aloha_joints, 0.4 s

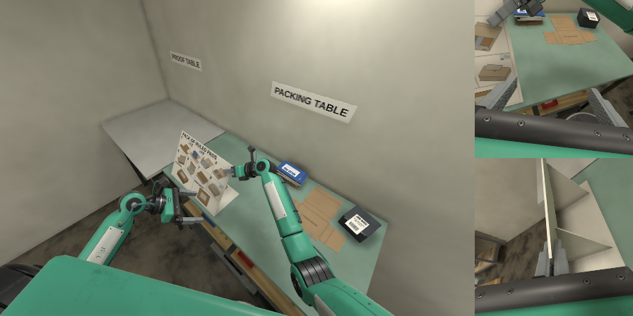R joints 29 -11 -24 73 51 -65 160, 646 177 1129, 20 85 -49, 74 -46 -50, 3. L joints -16 31 9 128 -105 69 -44, 428 239 1156, 42 -73 -54, -85 -52 4, 110. Torso joints 931. Base. Camera 134 19 1726, 71 15 -69, 20 -98 0
[-0.287, 0.544, 0.151, 2.235, -1.825, 1.207, -0.769, 1.00, 0.515, -0.191, -0.425, 1.279, 0.884, -1.128, 2.791, 0.03, 0.931, 0.000, 0.000, 0.000]

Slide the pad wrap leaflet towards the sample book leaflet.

[-0.286, 0.544, 0.150, 2.234, -1.825, 1.207, -0.768, 1.00, 0.538, -0.211, -0.425, 1.226, 0.878, -1.108, 2.780, 0.00, 0.930, 0.000, 0.000, 0.000]
